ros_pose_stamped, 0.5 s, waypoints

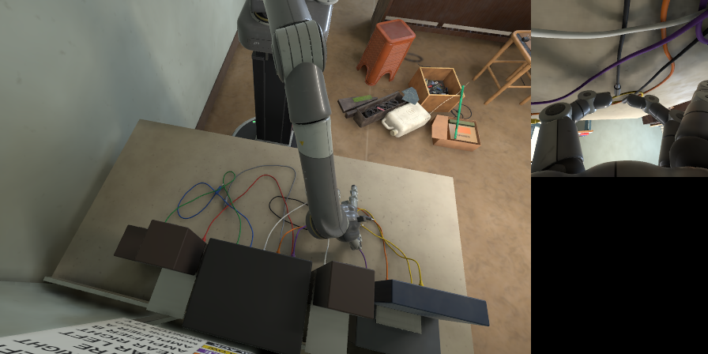R 594 411 25, -30 50 -81, -93 -35 12, 22, tips 0 -24 158, 30 125 157, 0 22 160, -30 123 159. Base. Camera 876 158 863, -42 -10 -90, -22 98 0
pose: {position: {x: 0.5944, y: 0.4106, z: 0.0254}, orientation: {x: -0.771, y: 0.559, z: 0.281, w: 0.123}}
gripper: {position: 0.0225}
thumb: {thumb_x: 0.0000, thumb_y: -0.0238, thumb_z: 0.1581}
index: {index_x: 0.0303, index_y: 0.1247, index_z: 0.1570}
middle: {middle_x: 0.0000, middle_y: 0.0220, middle_z: 0.1602}
ring: {ring_x: -0.0303, ring_y: 0.1227, ring_z: 0.1589}
base: {forward: 0.0000, left: 0.0000, turn_left: 0.000}

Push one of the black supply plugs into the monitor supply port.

pose: {position: {x: 0.5943, y: 0.4117, z: 0.0103}, orientation: {x: -0.770, y: 0.560, z: 0.279, w: 0.124}}
thumb: {thumb_x: 0.0000, thumb_y: -0.0234, thumb_z: 0.1578}
index: {index_x: 0.0303, index_y: 0.1247, index_z: 0.1571}
middle: {middle_x: 0.0000, middle_y: 0.0224, middle_z: 0.1605}
ring: {ring_x: -0.0303, ring_y: 0.1252, ring_z: 0.1564}
base: {forward: 0.0001, left: 0.0000, turn_left: 0.000}
